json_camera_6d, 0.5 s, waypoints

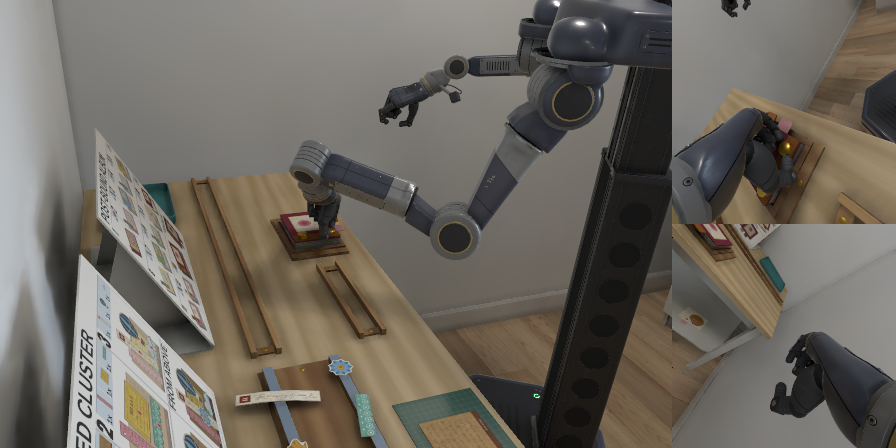R 161 -280 1709, -32 71 62, -92 -7 -39, 20, tips 16 23 106, 17 72 107, 6 44 74, -10 40 66, -21 39 59. L -17 23 1326, -5 90 44, -22 42 -88, 13, tips 17 -27 106, 17 -67 108, 7 -43 74, -10 -40 66, -21 -39 59. Base. Camera 639, 4 -90 -44
{"right": {"position": [0.161, -0.280, 1.709], "rotation": [0.238, 0.697, -0.676, -0.916, -0.070, -0.395], "gripper": 0.020, "thumb": [0.016, 0.023, 0.106], "index": [0.017, 0.072, 0.107], "middle": [0.006, 0.044, 0.074], "ring": [-0.010, 0.040, 0.066], "little": [-0.021, 0.039, 0.059]}, "left": {"position": [-0.017, 0.023, 1.326], "rotation": [0.974, 0.140, -0.180, -0.223, 0.421, -0.879], "gripper": 0.013, "thumb": [0.017, -0.027, 0.106], "index": [0.017, -0.067, 0.108], "middle": [0.007, -0.043, 0.074], "ring": [-0.010, -0.040, 0.066], "little": [-0.021, -0.039, 0.059]}, "base": [0.000, 0.000, 0.000]}

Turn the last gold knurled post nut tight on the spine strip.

{"right": {"position": [0.161, -0.280, 1.708], "rotation": [0.236, 0.700, -0.674, -0.917, -0.070, -0.394], "gripper": 0.019, "thumb": [0.016, 0.023, 0.106], "index": [0.016, 0.072, 0.107], "middle": [0.006, 0.044, 0.074], "ring": [-0.010, 0.040, 0.066], "little": [-0.021, 0.039, 0.060]}, "left": {"position": [-0.016, 0.001, 1.305], "rotation": [0.974, 0.140, -0.180, -0.223, 0.421, -0.879], "gripper": 0.013, "thumb": [0.017, -0.027, 0.106], "index": [0.018, -0.067, 0.108], "middle": [0.007, -0.043, 0.074], "ring": [-0.010, -0.040, 0.066], "little": [-0.021, -0.039, 0.059]}, "base": [0.000, 0.000, 0.001]}
